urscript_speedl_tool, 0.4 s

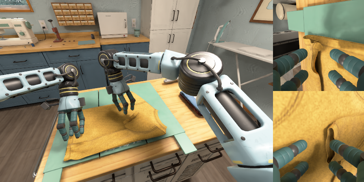R -49 356 345, 24 93 -29, 61 -38 -70, 31, tips 19 -24 131, 19 24 131, -19 24 131, -19 -24 131. L -225 356 221, 17 74 -65, -19 67 71, 31, tips 19 24 131, 19 -24 131, -19 -24 131, -19 24 131. Base. Camera 1253, 0 60 80, 100 0 0

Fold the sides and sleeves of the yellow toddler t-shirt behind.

speedl(in_tool([0.087, 0.051, 0.020, 0.01, -0.05, 0.13]), a=5) # right
rq_move(183) # right
set_thumb([0.000, 0.000, 0.000]) # right
set_index([0.000, 0.000, 0.000]) # right
set_middle([0.000, 0.000, 0.000]) # right
set_ring([0.000, 0.000, 0.000]) # right
speedl(in_tool([-0.095, 0.010, -0.010, -0.02, 0.08, 0.09]), a=5) # left
rq_move(183) # left
set_thumb([0.000, 0.000, 0.000]) # left
set_index([0.000, 0.000, 0.000]) # left
set_middle([0.000, 0.000, 0.000]) # left
set_ring([0.000, 0.000, 0.000]) # left
set_base([0.003, 0.041, 0.139])
